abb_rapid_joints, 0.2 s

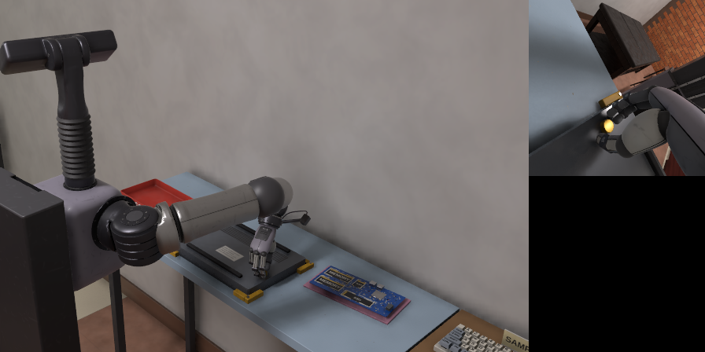R joints 101 29 53 74 124 97 21, 464 -171 45, 1 0 -100, -97 -23 -1, 24, tips 13 21 104, 20 58 105, 6 58 105, -8 34 55. Torso joints 743. Base. Camera -658 -1068 991, 70 57 -43, 64 -77 3
MoveAbsJ [100.9,28.6,52.6,73.6,123.9,97.0,20.9], vmax, fine, tool0;
g_MoveTo 24.3;
Set_thumb [13.1,20.9,104.4];
Set_index [19.9,57.9,105.1];
Set_middle [5.6,57.7,105.1];
Set_ring [-8.1,33.5,55.4];
Set_torso [742.7];
Set_base [0.0,0.0,0.0];

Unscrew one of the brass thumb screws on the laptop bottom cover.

MoveAbsJ [99.8,35.6,53.8,71.9,136.4,89.4,44.8], vmax, fine, tool0;
g_MoveTo 24.4;
Set_thumb [13.2,20.7,104.4];
Set_index [19.8,57.5,105.1];
Set_ring [-8.1,33.5,55.5];
Set_base [-0.1,-0.1,0.0];
